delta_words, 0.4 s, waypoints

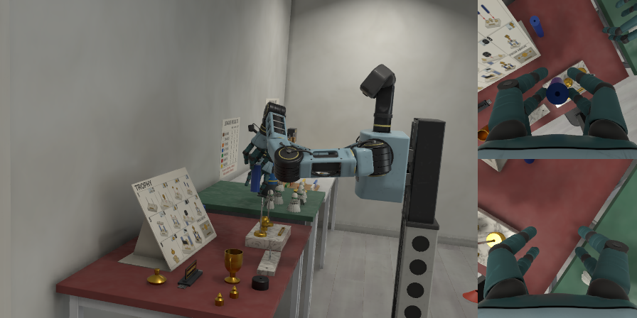R 90 424 2120, -41 91 -10, -31 -3 95, 60, tips 19 -38 131, 19 38 131, -19 38 131, -19 -39 131. L 75 282 1872, -27 92 29, 73 0 68, 27, tips 19 22 131, 19 -21 131, -19 -23 131, -19 23 131. Base. Camera 587, 1 14 99, 100 -6 0

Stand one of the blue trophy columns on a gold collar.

R right 0 open 1t500500500i500500500r500500500 L right 59 up 9 away 82 cw 12 open 1t500500500i500500500m500510497r500489497 B500500500
